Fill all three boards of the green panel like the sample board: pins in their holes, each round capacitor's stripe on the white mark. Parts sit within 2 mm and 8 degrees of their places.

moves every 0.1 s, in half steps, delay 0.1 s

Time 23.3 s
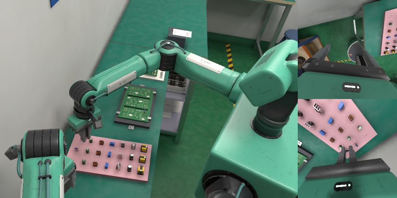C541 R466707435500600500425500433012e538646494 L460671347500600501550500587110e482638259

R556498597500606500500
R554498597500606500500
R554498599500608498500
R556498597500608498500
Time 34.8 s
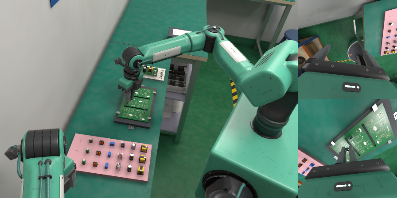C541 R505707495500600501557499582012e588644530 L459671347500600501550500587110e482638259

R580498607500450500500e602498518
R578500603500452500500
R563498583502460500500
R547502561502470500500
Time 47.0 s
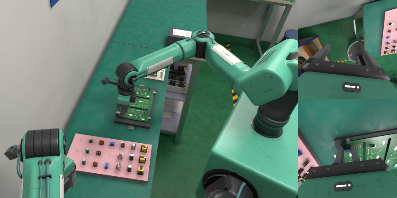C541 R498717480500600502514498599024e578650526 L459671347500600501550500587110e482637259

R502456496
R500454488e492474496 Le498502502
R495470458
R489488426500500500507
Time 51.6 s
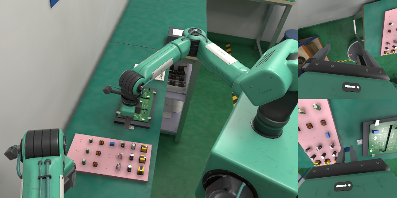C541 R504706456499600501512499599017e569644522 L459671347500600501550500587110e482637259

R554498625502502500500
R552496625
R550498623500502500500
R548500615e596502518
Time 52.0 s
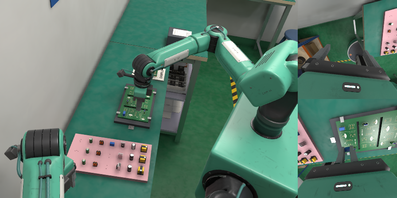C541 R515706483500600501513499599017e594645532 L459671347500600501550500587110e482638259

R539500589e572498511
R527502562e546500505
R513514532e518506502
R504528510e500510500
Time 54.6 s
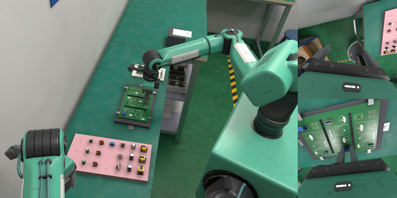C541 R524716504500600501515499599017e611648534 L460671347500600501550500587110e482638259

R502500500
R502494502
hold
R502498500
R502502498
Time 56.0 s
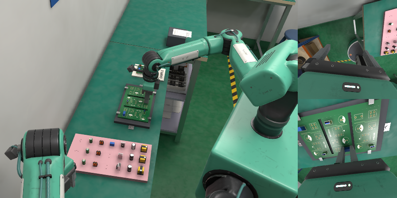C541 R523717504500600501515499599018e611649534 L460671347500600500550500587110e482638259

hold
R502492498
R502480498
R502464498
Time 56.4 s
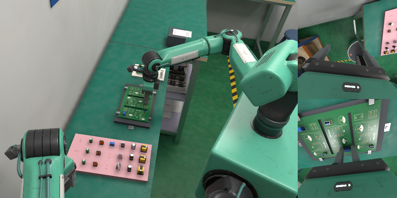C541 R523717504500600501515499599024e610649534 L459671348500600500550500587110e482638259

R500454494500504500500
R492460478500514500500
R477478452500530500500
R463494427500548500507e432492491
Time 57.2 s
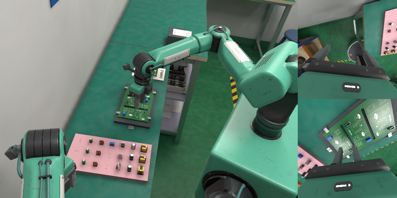C541 R513708484500600501558499581031e592645531 L459671347500600500550500587110e482639259

R444498387498576500500
R444498389500576502500
R446498389500574502500
R450500397500568500500e407496437
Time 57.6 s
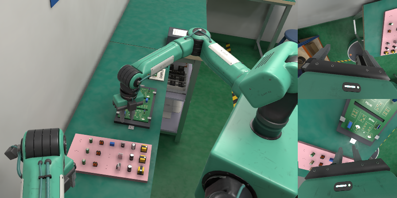C541 R500708459500600501592499538031e568646521 L459671347500600500550500587110e482638259

R457502409500562500500e419498439
R467506433500548502500
R483512460498528502500
R494512484498512500500
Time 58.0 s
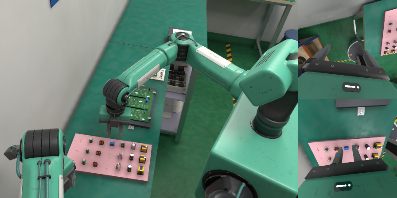C541 R490709440500600502600500495031e551645509 L459671347500600501550500587110e482637259

hold
hold
hold
hold
hold
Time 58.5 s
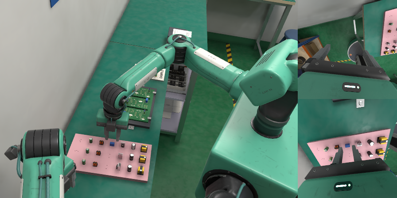C541 R489710438500600501599500490031e550647507 L459671347500600501550500587110e482637259

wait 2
R504508502
R504520502
R502528502
R502530500
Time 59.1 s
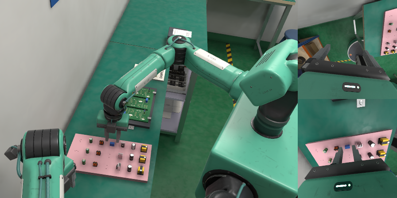C541 R489713438500600501599500490031e550648507 L459671347500600501550500587110e482637259

R502522500
R502514500
hold
hold
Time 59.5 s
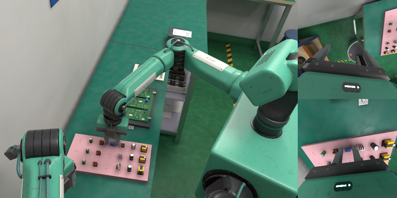C541 R489718438500600501599500490031e549651507 L459671347500600501550500587110e482637259

R502498500500500500469
hold
hold
hold
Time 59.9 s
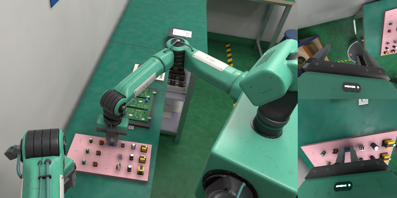C541 R489718438501600501599500490017e549651507 L459671347500600501550500587110e482637259

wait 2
R504484502
R504468502
R502450502
R502442506500498502500
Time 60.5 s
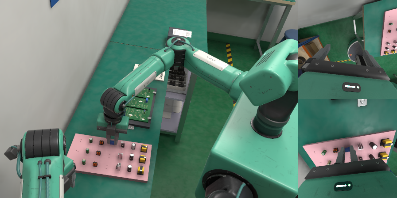C541 R489715438501600501599500490017e550649507 L459671347500600501550500587110e482637259

R506458524500488500500
R511480550500474500500
R517494584500456500500
R524498612500440500500
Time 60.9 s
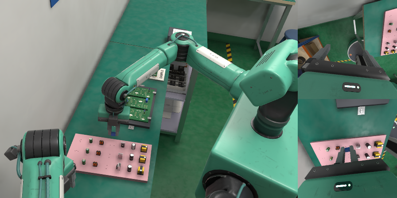C541 R490707443500600501600500499017e553645511 L459671347500600501550500587110e482637259

R526500624500432500500
R526500628500430500500
R526498630500428500500e583494545
R526498632500428500500
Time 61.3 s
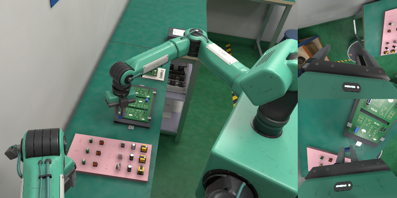C541 R495707468500600501589499545017e570646522 L459671347500600501550500586110e482637259

R526498632502428502500
R526500630502428502500
R526500628502428500500
R524498620502432500500
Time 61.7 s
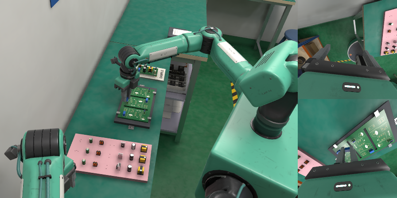C541 R500707496500600501554499584017e587646530 L459671347500600501550500587110e482638259

R517498594502448500500
R513502564500464500500
R507512534500480500500e508502502
R504524512e500504500
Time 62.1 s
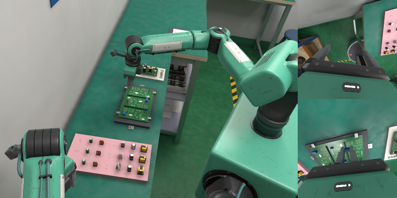C541 R504707517500600501518499598017e596647532 L460671348500600501550500587110e482638259

R502526500502498500500
R502524498
R502512498
hold
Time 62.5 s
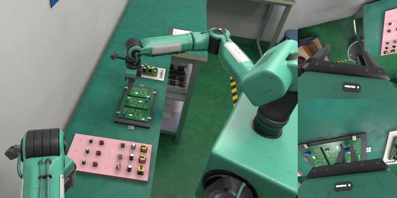C541 R504712518500600501514499599017e596648532 L459671347500600500550500587110e482638259

hold
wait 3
R500500498
hold
hold
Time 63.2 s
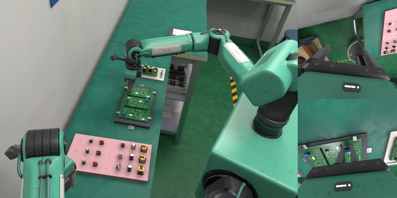C541 R504713518500600501515499599017e596648532 L460671347500600500550500587110e482638259

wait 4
R504502500
R504506500
R504508500
R502506500
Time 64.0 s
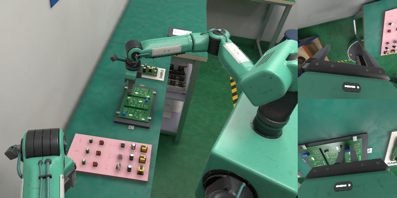C541 R504714518500600501515499599017e596648532 L459671347500600500550500587110e482638259

R502504500
R502504500
R502506500
R502506500
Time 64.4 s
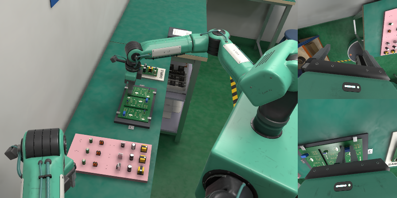C541 R504715518500600501515499599017e596649532 L459671347500600500550500587110e482638259

R502504500
hold
hold
R502500498500500500510
R502500498500500500507
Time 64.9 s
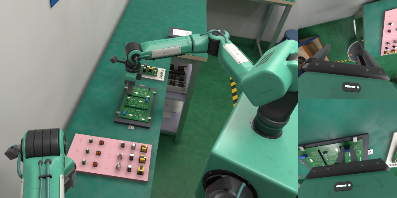C541 R504716518500600501515499599017e596649532 L459671347500600501550500587110e482638259

R502498500
hold
R502490500
R502476500
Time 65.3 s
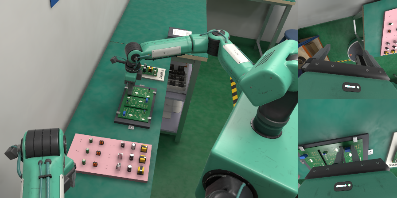C541 R504716518500600501515499599024e596649532 L459671347500600500550500587110e482638259

R500462498500502500500
R498458492500504502500
R494466470500516500500
R485484440500532500500
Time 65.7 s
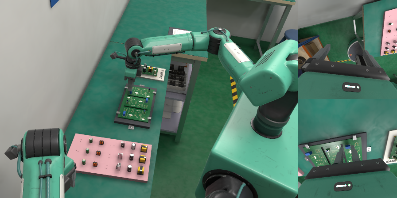C541 R504710518500600501516499599024e596647532 L459671347500600500550500587110e482638259

R471494408498548500505
R464498385498562500500e434494479
R462498373500570500500
R460498369500572500500
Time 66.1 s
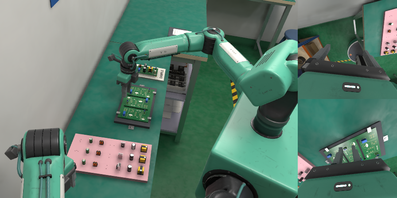C541 R498708500500600501547499588029e586646529 L459671348500600500550500587110e482638259

R460498371500572500500
R462498373500572500500
R462498371500574502500
R462498371500574502500e409496437
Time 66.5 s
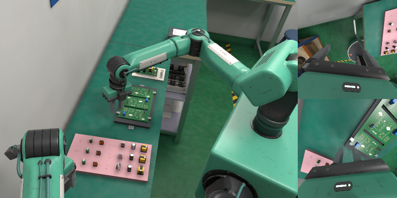C541 R489708472500600501585499552029e568646521 L459671347500600500550500587110e482638259

R462498377498570500500
R466500387498564500500
R475508414500548500500
R487514450500528502500
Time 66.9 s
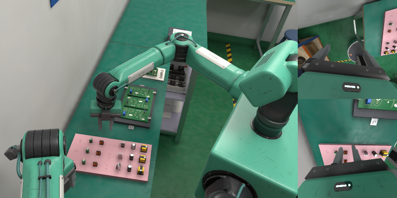C541 R481708446501600501600499503029e550646507 L459671347500600501550500587110e482638259

R496512480500514502500
R502506494
hold
hold
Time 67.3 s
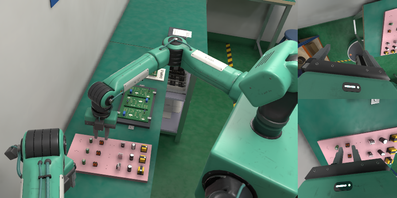C541 R478711439500600502599500489029e545647502 L459671347500600500550500587110e482638259

R502498502
hold
hold
R504498504
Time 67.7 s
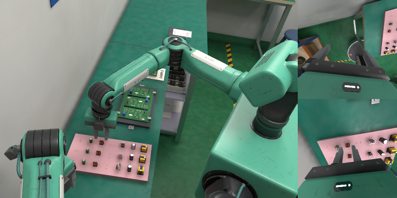C541 R478711439500600502599500489029e545647502 L459671347500600501550500587110e482638259

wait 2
R502498500
hold
R502500500
R502508500
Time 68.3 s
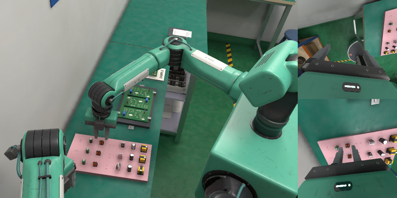C541 R478711439500600502599500489029e545647503 L459671347500600501550500587110e482638259

R502518498
R502526500
R502530500
R502524500
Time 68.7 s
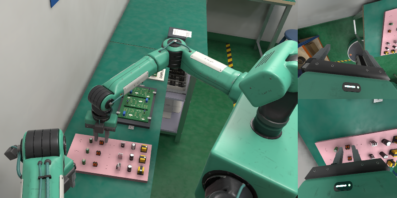C541 R478715439500600502599500489029e545649502 L459671347500600501550500587110e482638259

R502514500
hold
hold
R502498500500500500471
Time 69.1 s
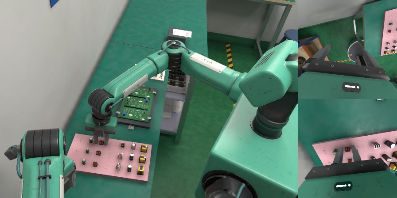C541 R478718439500600502599500489029e545651502 L459671347500600501550500587110e482638259

hold
hold
hold
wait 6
R504486500
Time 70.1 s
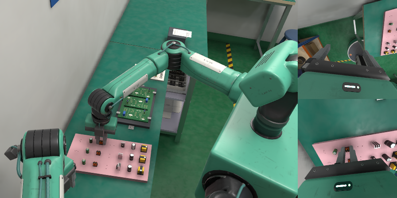C541 R478718439500600502599500489015e545651502 L459671347500600501550500587110e482638259

R504470500
R502450502
R502440504500498500500
R508454520500490500500
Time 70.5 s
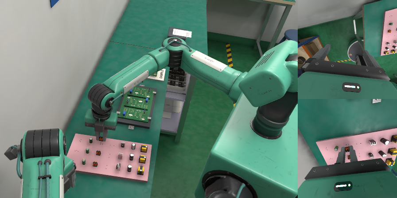C541 R478713439500600502599500489015e545648502 L459671347500600501550500587110e482638259

R517478542498480500500
R525492576498464500500
R532498602500450500500
R538500615500444500500
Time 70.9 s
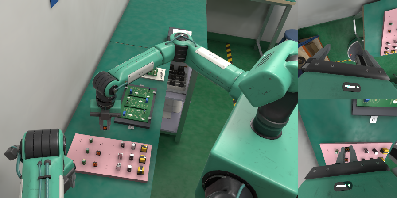C541 R482706450500600501600500510015e551646509 L459671347500600501550500587110e482638259

R540500621500440500500
R540498623502438500500e579496551
R540498621502438500500e579492545
R540498621500438500500
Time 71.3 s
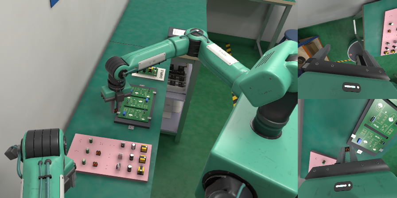C541 R490707476500600501586499552015e568646521 L459671347500600501550500587110e482638259

R540498623500438500500
R540500621502438500500
R538500621502438500500
R538498617502440500500
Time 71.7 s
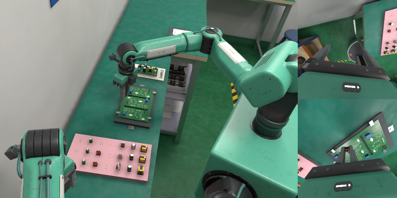C541 R498707502500600501554499584015e585646529 L459671347500600501550500587110e482638259

R536498611500444500500e554500515
R529500590500454502500e540498509
R521502562502468502500
R511514532502482500500
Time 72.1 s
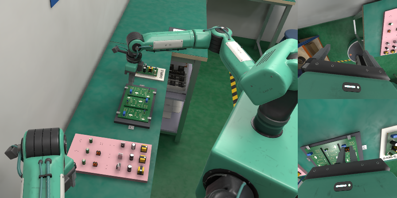C541 R505707524499600501520500598015e597646532 L460671348500600500550500587110e482637259

R502524510
R502530500500498500500
R502524498
R504512500
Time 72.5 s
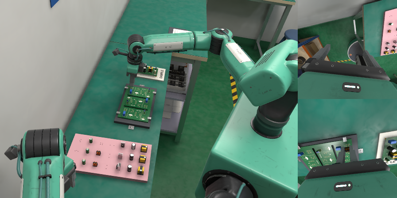C541 R506712527499600501514499599015e599648533 L459671347500600500550500587110e482638259

R502502500
hold
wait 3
R502498498
hold
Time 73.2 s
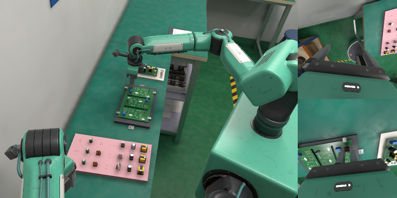C541 R506713527499600501514499599015e599649533 L459671347500600500550500587110e482638259

hold
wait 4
R502504500
R502508500
R502508500
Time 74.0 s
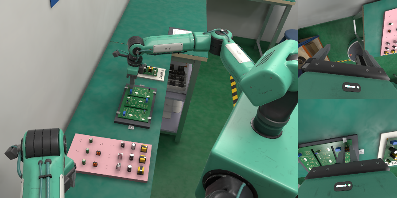C541 R506714526499600501514499599015e599649533 L460671347500600500550500587110e482638259

R502506500
R502504500
R502504500
R502506498
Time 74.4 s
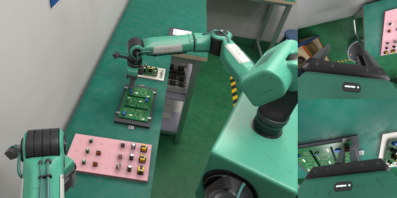C541 R506715527499600501514499599015e599649533 L459671347500600500550500587110e482638259

R502508498
hold
hold
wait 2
R502500500500500500510
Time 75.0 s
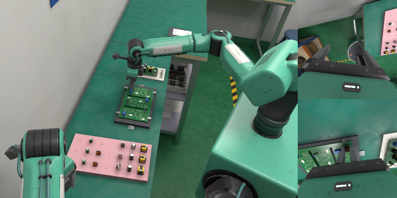C541 R506717527499600501514499599015e598650533 L460671347500600500550500587110e482638259

R502500500500500500507
hold
hold
R502490498
R502478500
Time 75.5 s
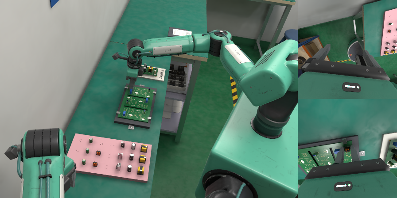C541 R506717527500600501514499599022e598650533 L459671347500600500550500587110e482638259

R500464498
R500456494500502500500
R496460478500510500500
R487478450500522500500
